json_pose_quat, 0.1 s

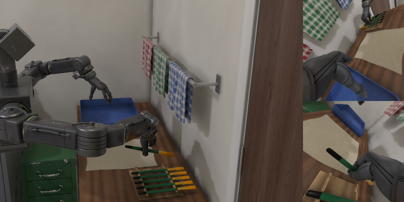R 562 -127 78, 3 -2 -100, 28 96 -2, 0, tips 13 36 104, 20 41 105, 6 40 104, -9 36 47, -18 35 43. L 430 270 182, 0 0 -100, -82 57 0, 81, tips 13 10 103, 18 -89 104, 3 -90 105, -11 -90 102, -24 -88 86. Base. Camera 205 -1436 781, 26 91 -33, 96 -27 2
{"right": {"position": [0.562, -0.127, 0.078], "rotation": [0.017, 0.141, 0.990, -0.010], "gripper": 0.000, "thumb": [0.013, 0.036, 0.104], "index": [0.020, 0.041, 0.105], "middle": [0.006, 0.040, 0.104], "ring": [-0.009, 0.036, 0.047], "little": [-0.018, 0.035, 0.043]}, "left": {"position": [0.430, 0.270, 0.182], "rotation": [0.002, 0.462, -0.887, 0.000], "gripper": 0.081, "thumb": [0.013, 0.010, 0.103], "index": [0.018, -0.089, 0.104], "middle": [0.003, -0.090, 0.105], "ring": [-0.011, -0.090, 0.102], "little": [-0.024, -0.088, 0.086]}, "base": [0.000, 0.000, 0.000]}

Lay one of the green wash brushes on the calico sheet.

{"right": {"position": [0.544, -0.110, 0.088], "rotation": [0.024, 0.227, 0.974, -0.009], "thumb": [0.015, 0.054, 0.097], "index": [0.017, 0.031, 0.101], "middle": [0.005, 0.033, 0.100], "little": [-0.018, 0.034, 0.044]}}
